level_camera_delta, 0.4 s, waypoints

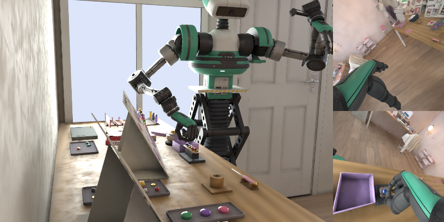R 88 333 1279, 0 100 0, 96 0 -29, 0, tips 18 40 106, 19 51 108, 7 43 71, -10 40 63, -21 39 57. L 649 -48 1352, 0 100 0, -21 0 98, 96, tips 15 12 123, 21 -106 124, 4 -106 125, -13 -107 122, -28 -104 102. Base. Camera 391, 0 15 99, 100 -1 0

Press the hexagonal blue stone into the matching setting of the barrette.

R503505504t501504498i501497498m500500495r500501495l500500497 L500500500 B500500500
